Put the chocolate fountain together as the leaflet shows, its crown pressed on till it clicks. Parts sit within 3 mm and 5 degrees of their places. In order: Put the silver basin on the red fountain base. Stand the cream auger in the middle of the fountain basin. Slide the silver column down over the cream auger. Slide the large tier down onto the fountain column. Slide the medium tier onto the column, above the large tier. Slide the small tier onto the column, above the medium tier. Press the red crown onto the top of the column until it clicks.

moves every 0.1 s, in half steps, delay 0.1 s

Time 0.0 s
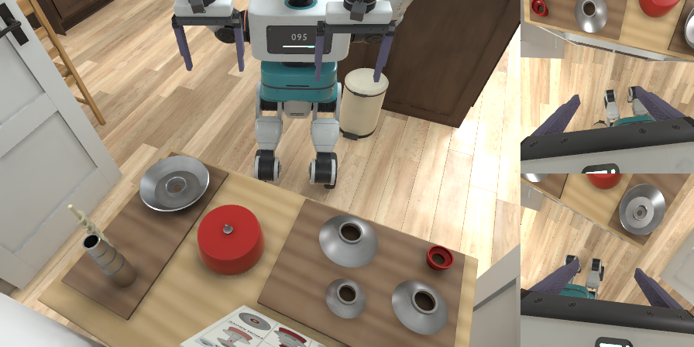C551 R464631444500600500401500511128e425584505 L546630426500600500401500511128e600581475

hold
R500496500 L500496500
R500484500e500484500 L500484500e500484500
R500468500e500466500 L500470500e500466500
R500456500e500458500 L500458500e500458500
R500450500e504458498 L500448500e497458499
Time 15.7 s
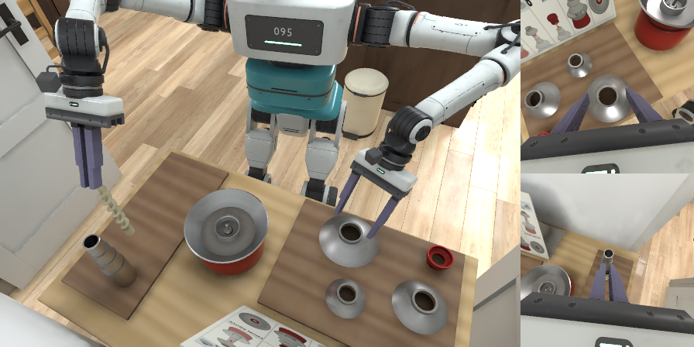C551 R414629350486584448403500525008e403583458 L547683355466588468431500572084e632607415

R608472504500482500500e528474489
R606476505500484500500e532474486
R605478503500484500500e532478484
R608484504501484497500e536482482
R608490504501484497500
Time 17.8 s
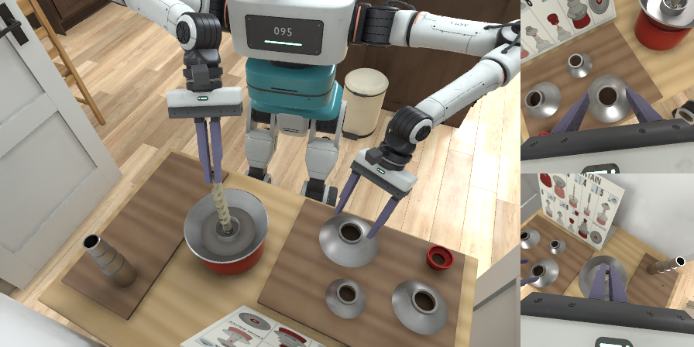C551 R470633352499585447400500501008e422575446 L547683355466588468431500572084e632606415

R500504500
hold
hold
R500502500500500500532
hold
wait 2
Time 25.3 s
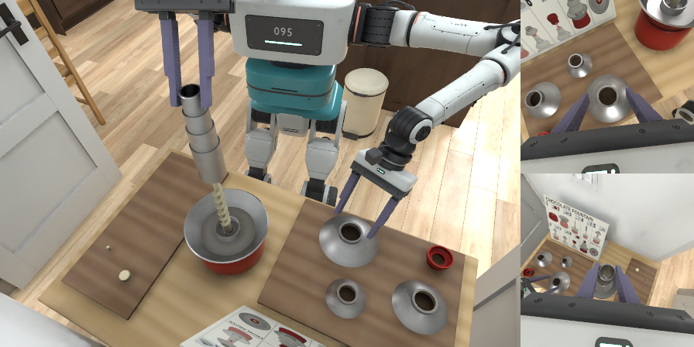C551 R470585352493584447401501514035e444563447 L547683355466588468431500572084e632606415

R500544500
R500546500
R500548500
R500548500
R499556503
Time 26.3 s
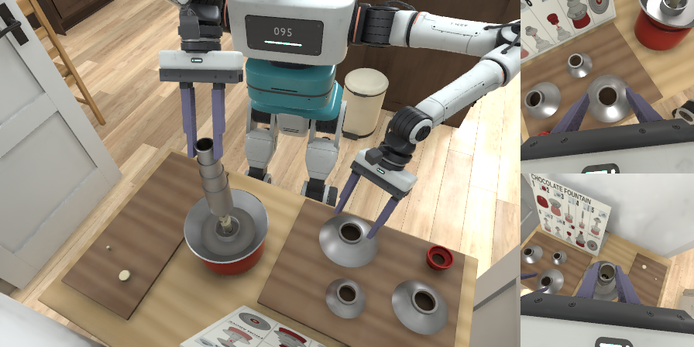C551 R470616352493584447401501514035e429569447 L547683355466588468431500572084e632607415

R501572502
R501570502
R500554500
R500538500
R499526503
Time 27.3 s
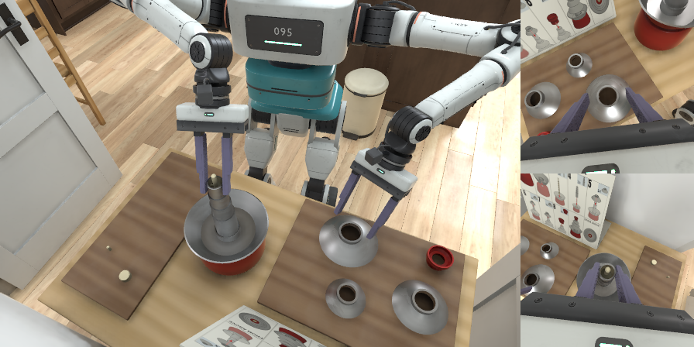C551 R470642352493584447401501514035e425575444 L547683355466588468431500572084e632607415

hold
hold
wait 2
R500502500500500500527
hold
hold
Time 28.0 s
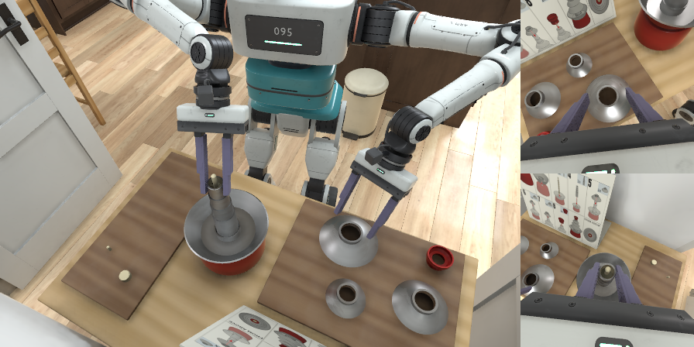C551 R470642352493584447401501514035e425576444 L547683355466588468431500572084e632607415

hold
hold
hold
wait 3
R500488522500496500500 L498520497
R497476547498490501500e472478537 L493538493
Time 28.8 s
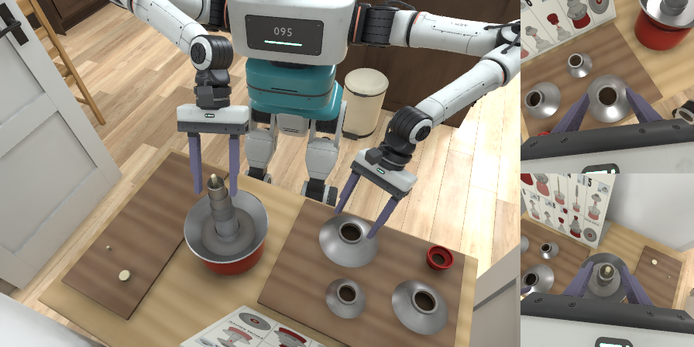C551 R470642352493584447401501514062e425576444 L547683355466588468431500572084e632607415

R491468570498482501500e450476559 L493540493
R483470587498476501500e432488571 L495536492498502501460
R475474593497472499500e421502580 L495524496498502501460
R469480592499470498500e420516586 L497510499500500500460
R466482594500470500500 L499502498
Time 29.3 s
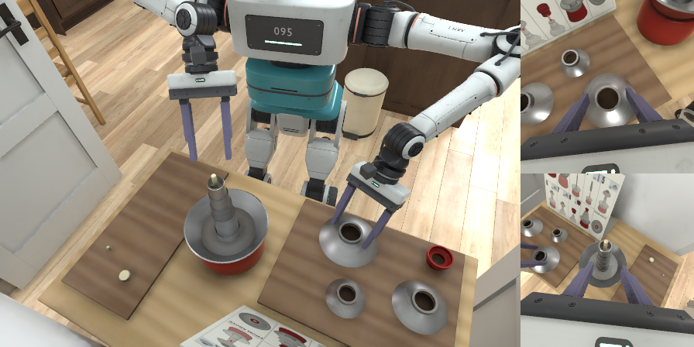C551 R466635372503583444400500495062e410572461 L545693353465588468432500573084e629609412

R463484593498470501500 L500502500500500500460
R462488592498474501500 L500500500500500500490
R461488587500480500500 L500500500500500500490
R469492573503488501500 L500500500500500500490
R479494552503494501500
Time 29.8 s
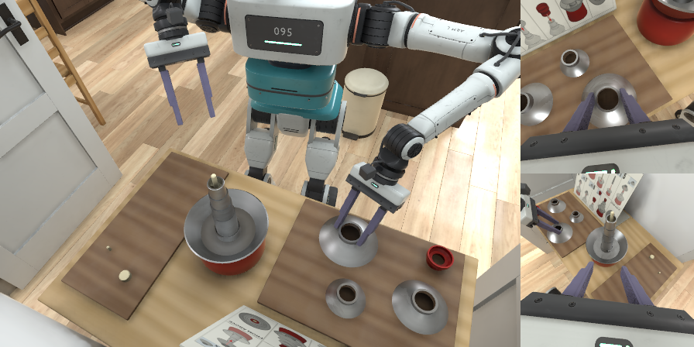C551 R456630397517581444404500471062e390584486 L545693353465588468432500573058e629609411

R489498527e493508526
hold
hold
hold
hold
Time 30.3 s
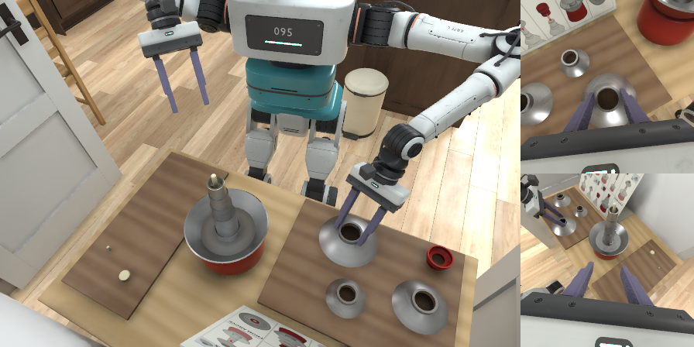C551 R453630404519582446405500468062e388587492 L545693353465588468432500573058e629609411

hold
L497472499
L493440500500498500500
L481416500e494466502
L467406500500498500500e481456493
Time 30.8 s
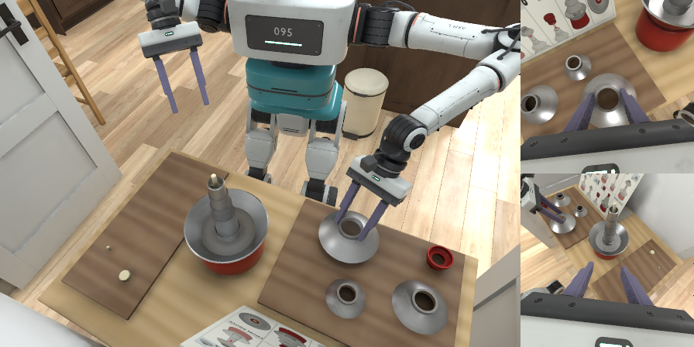C551 R453630404518582446405500468062e388587492 L544684353466588468431500572058e629607412

L454402499500496500500
L448406501500496500500
L442408499500496500500
L440410499500496500500
L435412499500496500500e444446484
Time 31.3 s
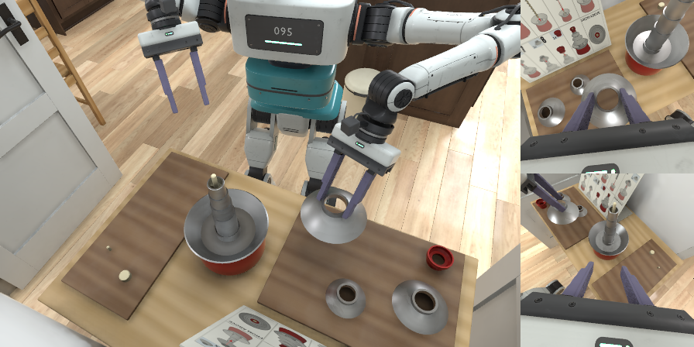C551 R453630404518582446405500468062e388587492 L530658353467588467429500570058e621595408

L432414499498494501500e439444487
L429416501498494501500e435450488
L428420499500496500500e429454489
L425422499500496500500
L423424500498494501500
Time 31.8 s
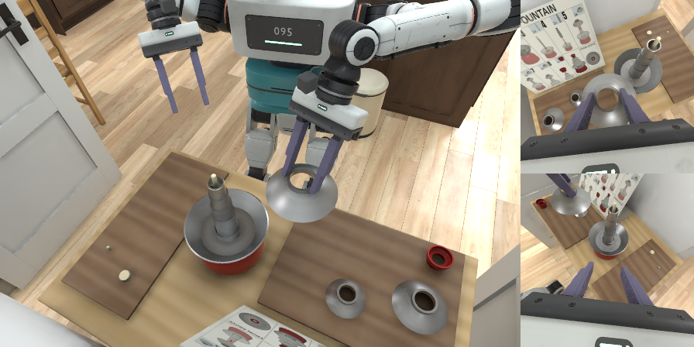C551 R453630404518582446405500468062e388587492 L510634352469589465425500567058e603581405

L421428499498494501500
L416432500498496501500
L412440500498496501500
L409448500e401478509
L413468499498498501500e405488512
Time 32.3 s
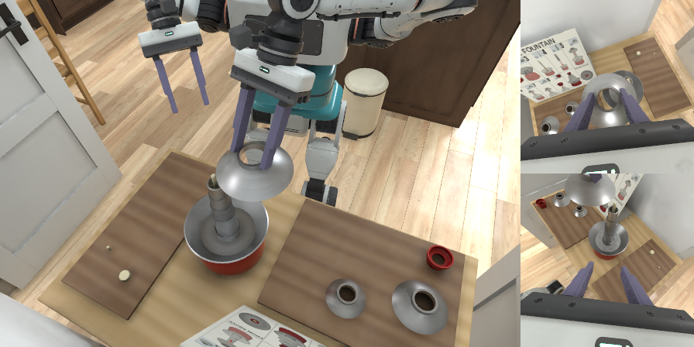C551 R453630404518582446405500468062e388587492 L487616353471588464422500563058e578572404

L422490498498498501500
L440522499
L457548500
L477562498
L492568498
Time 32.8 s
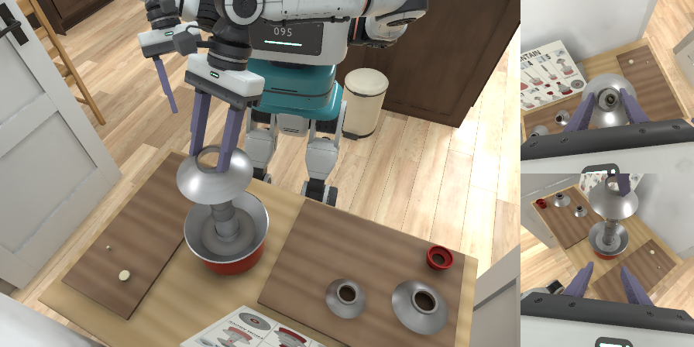C551 R453630404518582446405500468062e388587492 L470620353471588463422500562058e558573405

L497560499
L500550500
L503528501500498500500
L501508502
hold
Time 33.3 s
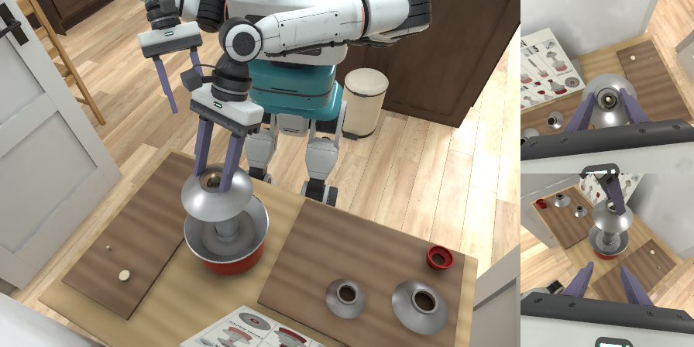C551 R453630404518582446405500468062e388587492 L469633353471588463421500561058e560577402

hold
L500522500
L500548500e503508493
R500500500 L500564500e503512491
L501566502e502518489
L501558502e501518490
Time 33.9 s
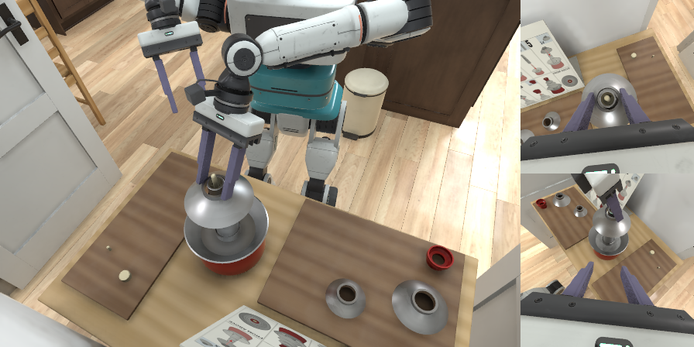C551 R453629404518582446405500468062e388587492 L469642353471588462421500561058e560579400

L500542500
L498532501
L499528503
L501534502
L500540500
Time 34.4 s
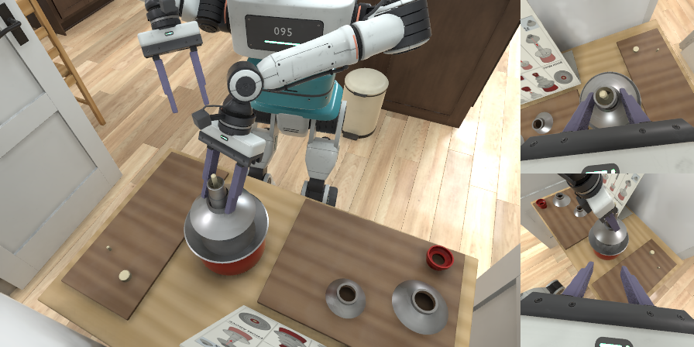C551 R453630404518582446405500468062e388587492 L469654353471588463421500561058e560583398

L500534500
L500522500
L500512500
hold
hold
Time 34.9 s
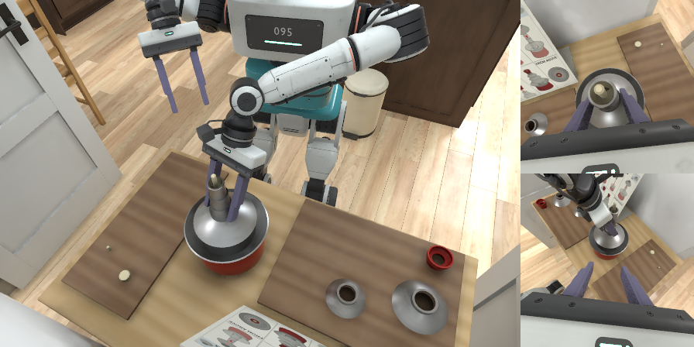C551 R453630404518582446405500468062e388587492 L469662353471588463421500562058e560586397

L500500500500500500526
hold
hold
hold
hold
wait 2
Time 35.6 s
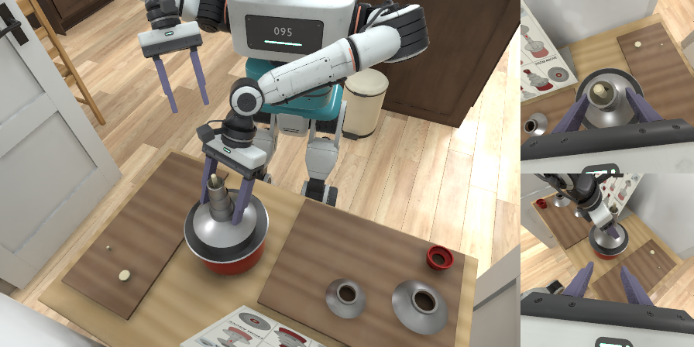C551 R453630404518582446405500468062e388587492 L469662353471588463421500561084e560586397

hold
L520490516500498500500
L542480532500496500500
L569478536500494500500
L589482530502490499494e577462516
L600490514502488499500e583470518
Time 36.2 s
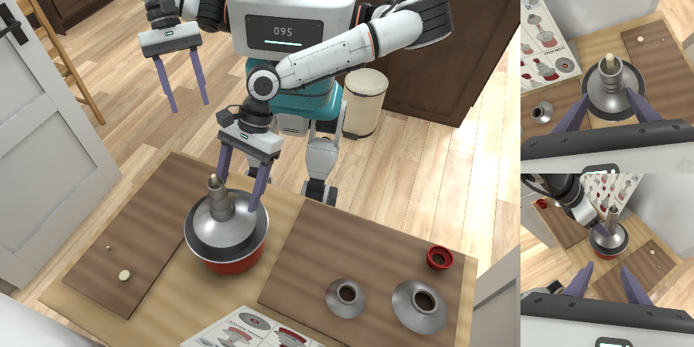C551 R453630404519582446405500468062e388587492 L480658359472588461419500558084e568581398

L605498496502488499500e586486515
R500500500 L605506482502486499500
L602510474502484499500
L601514468502484499500
L597518463499484498500
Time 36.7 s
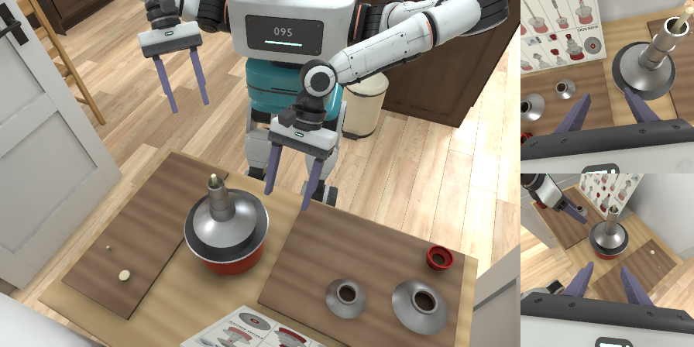C551 R453629404519582446405500468062e388587492 L509659356477588459412499547078e592578402

L595520459499484498500e566534507
L595520455502484499500
L593524452502484499500e558544508
L590526451499482498500e552548507
L588526448499484498500e544540509
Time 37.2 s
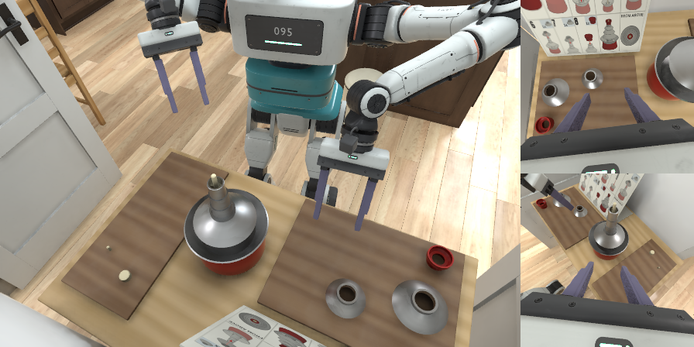C551 R453630404519582446405500468062e388587492 L535665344484588456406500533078e611587405

L587528446500486500500e541540512
L585530444500486500500e534544509
L585530444499486498500
L583530444499486498500
L580534443500488500500
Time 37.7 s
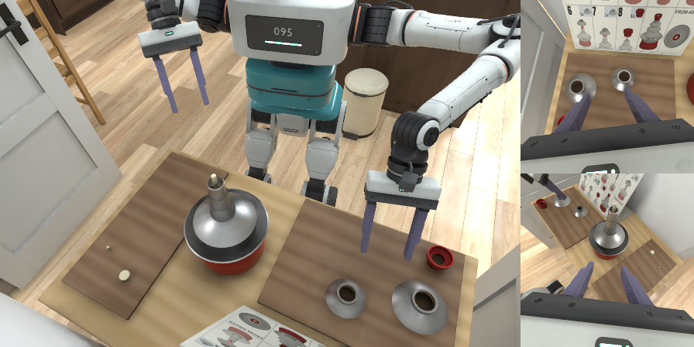C551 R453630404519582446405500468062e388587492 L559673328491588454402500520078e621599407

L576538441500492500500
L572538441499494498500
L555534452
L534528468
L517516482
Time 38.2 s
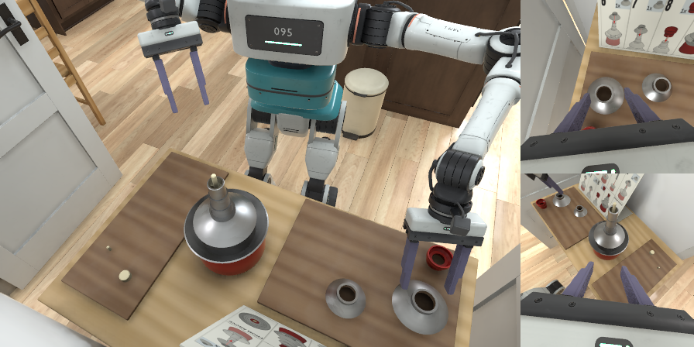C551 R453629404518582446405500468062e388587492 L578683314494589454401500514078e623606406

L504506495498500501500
hold
hold
hold
hold
L500518493
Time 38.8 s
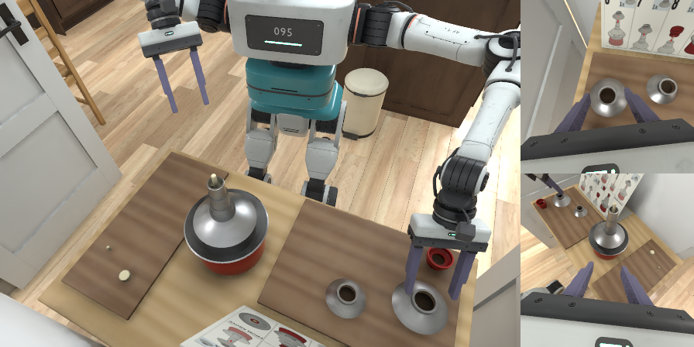C551 R453629404518582446405500468062e388587492 L579684313493588453401500514078e623607406

L500538488e483504485
L500546488e482508483
L500536488500500500460
L500524493500500500460
L499512496500500500460
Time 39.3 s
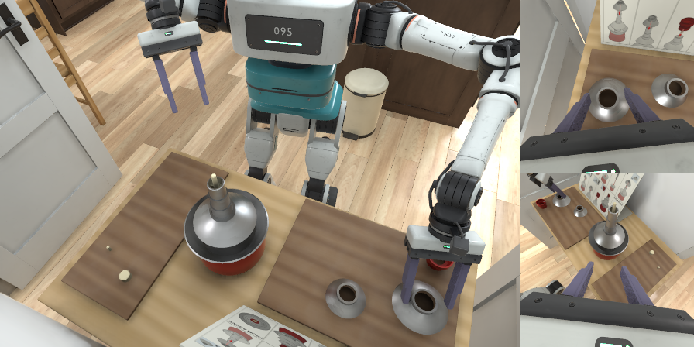C551 R453629404518582446405500468062e388587492 L579693310493588454401500514078e619609403

hold
L500500500500500500460
L500500500500500500490
L500500500500500500490
L500500500500500500490
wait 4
L491474504
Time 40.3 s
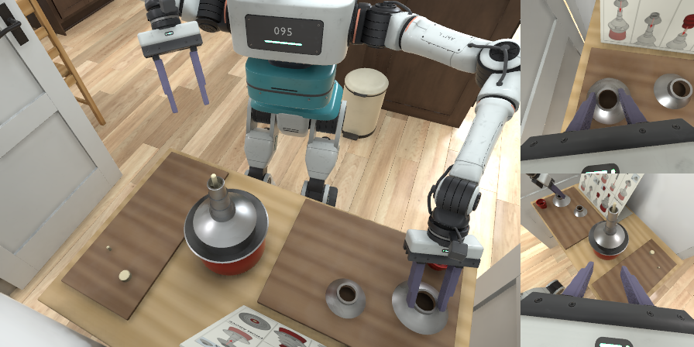C551 R453629404518582446405500468062e388587492 L579694309493588454401500514051e619610402

L478450510500502500500
L458432516500504500500
L440428522500508500500
L429426527500510500500
L426428529500510500500
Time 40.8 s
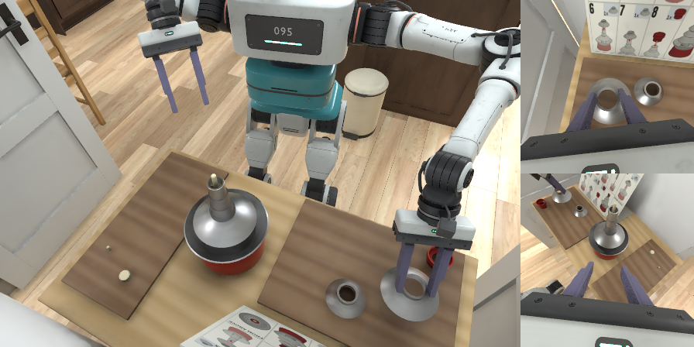C551 R453630404518582446405500468062e388587492 L568679314491588454402500519051e619604404

L426430529500510500500
L423432529502512499500e473462496
L423434529502514499500e470464494
L423434529500514500500e471466495
L421434530501514502500e468466495
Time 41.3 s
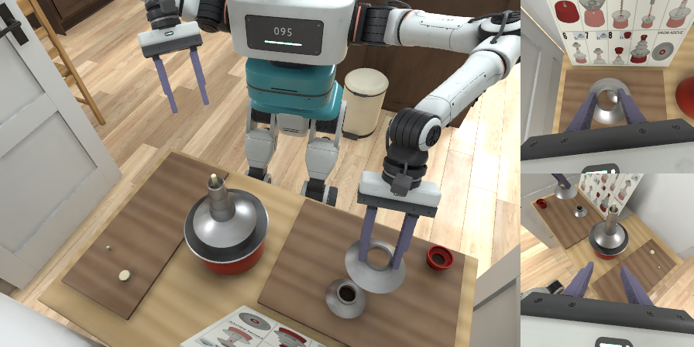C551 R453630404518582446405500468062e388587492 L547660322487588455404501530051e613595402

L421436532501514502500e463466495
L420438531500514500500
L420438531500514500500
L420438531500514500500
L418440532500516500500
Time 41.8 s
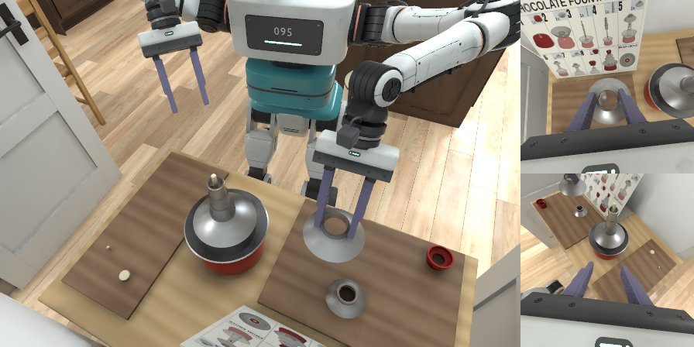C551 R453630404518582446405500468062e388587492 L525642331481589458409500542051e602586401

L415442531499514503500
L416444533499514503500
L416446533500514500500e437472503
L415450534500512500500e432470506
L410452535500510500500
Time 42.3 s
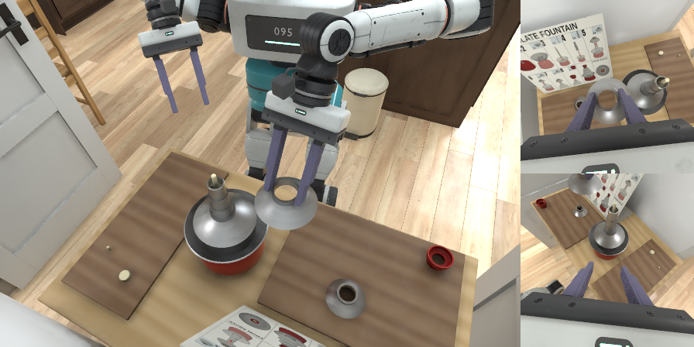C551 R453630404518582446405500468062e388587492 L501626340475589461416500554051e586579400

L410458535500510500500
L410468535498510501500
L412482533498508501500
L421502530
L439524523500502500500
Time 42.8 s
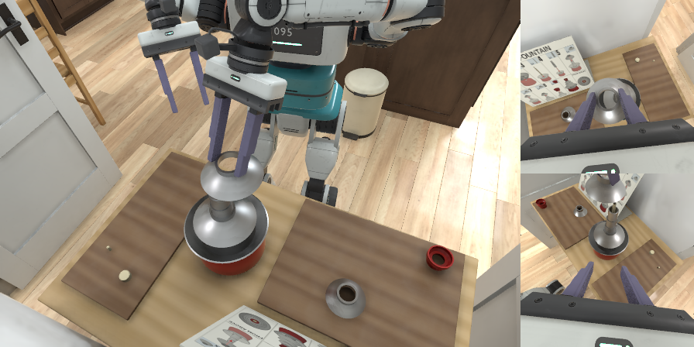C551 R453629404518582446405500468062e388587492 L477618350472589463421500561051e565574402

L459544515499502503500
L478556507499502503500
L491558504e503512491
L498548501
L501526502
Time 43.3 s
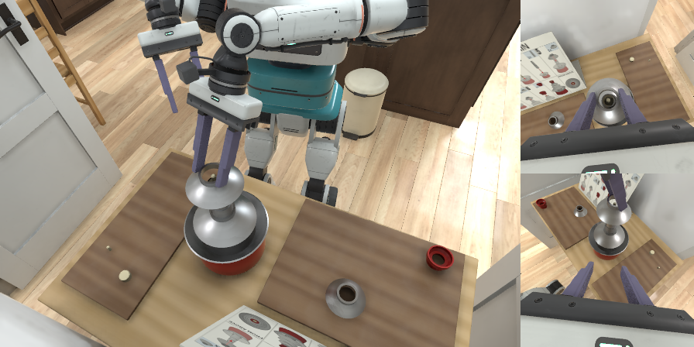C551 R453629404518582446405500468062e388587492 L468631353471588463421500562051e559578401

hold
hold
hold
L500522500
L500542500
L500544500
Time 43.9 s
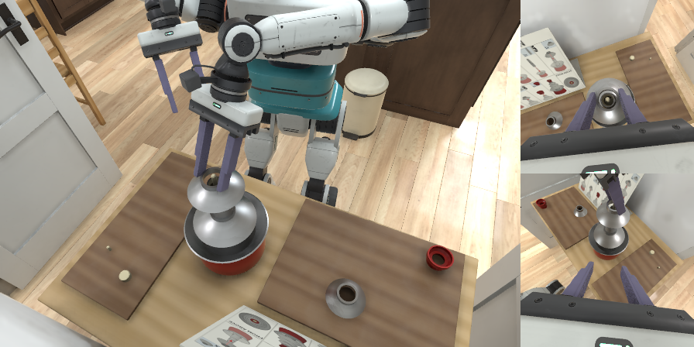C551 R453629404518582446405500468062e388587492 L469635353471588463421500562051e560579400

L501538502
L501532502
L502526499
L500530500
L500536500
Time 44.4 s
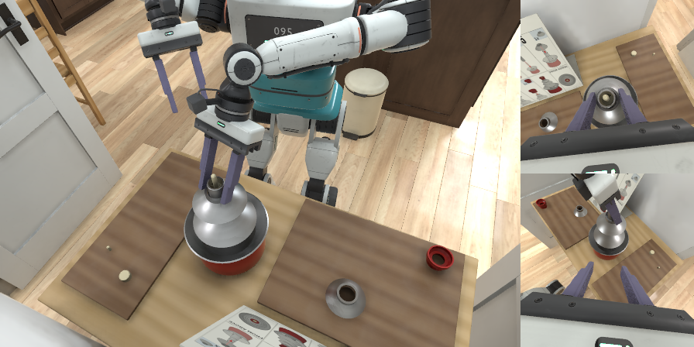C551 R453629404518582446405500468062e388587492 L469645353471588463421500562051e561583398

L500532500
L500522500
hold
L500502500
hold
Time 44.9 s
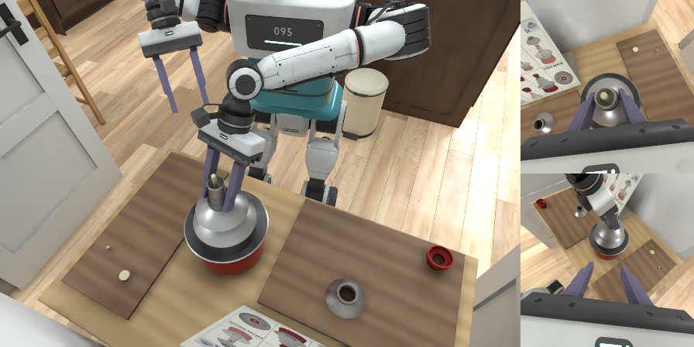C551 R453630404518582446405500468062e388587492 L469652353471588463421500562051e561585397

hold
L500500500500500500526
hold
hold
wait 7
L518492517500498500500
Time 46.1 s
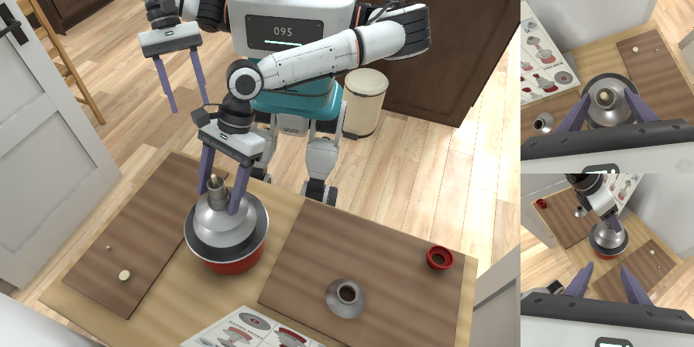C551 R453629404518582446405500468062e388587492 L469652353471588463421500562077e561585397

L538482533e537470509
L559480536500496500500
L576486532502494499494
L588498514502492499500
L594512494502492499500
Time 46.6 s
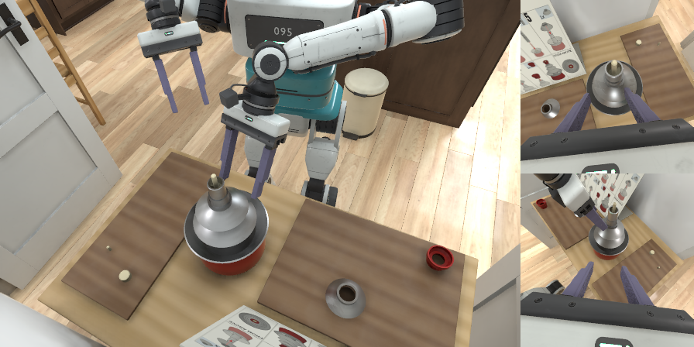C551 R453629404519582446405500468062e388587492 L483648360472588462419500559077e573579399

L592524476502492499500e575508506
L587532465502490499500
L581536456499490498500
L577542450499490498500
L573544443500490500500
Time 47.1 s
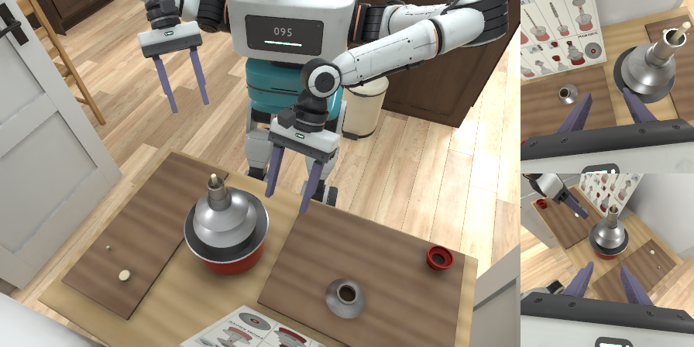C551 R453629404519582446405500468062e388587492 L508656352476588460414500552071e594582400

L569546441500490500500
L566548440499490498500e527526497
L562548438499490498500e519524497
L559550437500492500500e516530495
L557552437500492500500
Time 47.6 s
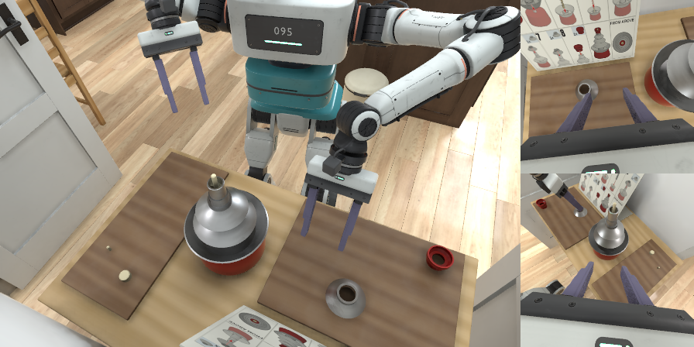C551 R453630404518582446405500468062e388587492 L526669335480588458410500544071e603591399

L553554435
L546554439499496498500
L533548452
L520538468
L508520483
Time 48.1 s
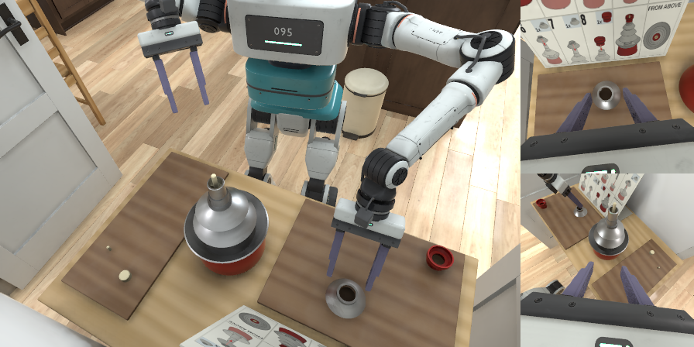C551 R453629404518582446405500468062e388587492 L539684319482589457408500540071e604601396

L501504494
hold
hold
L497520495
L496540491
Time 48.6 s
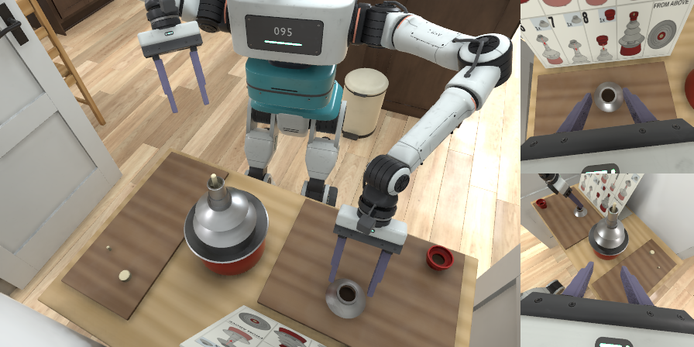C551 R453629404518582446405500468062e388587492 L539686318482588457408500540071e604603396

L495546489498498501500
L495540489499498503460
L496526493500500500460
L498510497500500500460
L502504499500500500460
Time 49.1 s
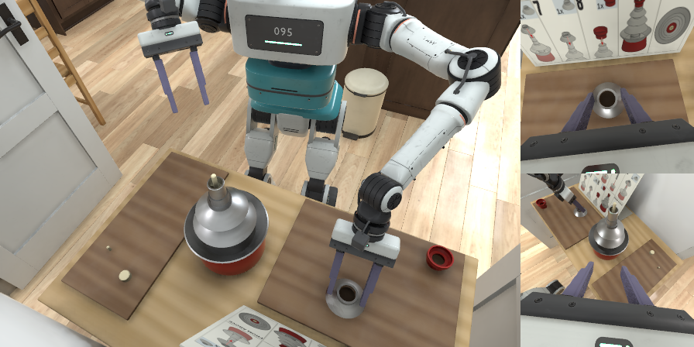C551 R453629404518582446405500468062e388587492 L538696315481588457408500539050e600608393

L503502501500500500490
L502502499500500500490
L500502500500500500490
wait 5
L498476501
L497446502e504470507
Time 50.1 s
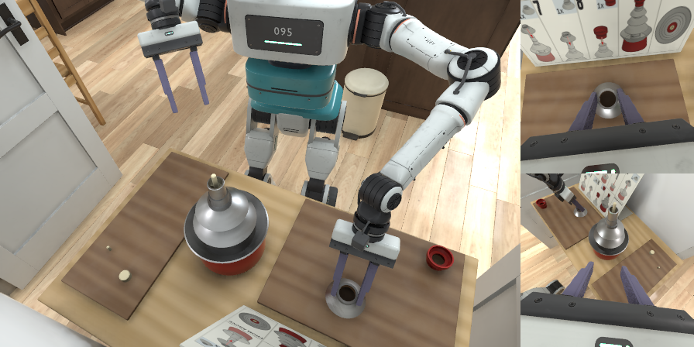C551 R453629404518582446405500468062e388587492 L538696315482588457408500539045e600608393

L489420505500504500500
L480408510500506500500
L472404516500506500500
L463406520500506500500
L453410523500506500500
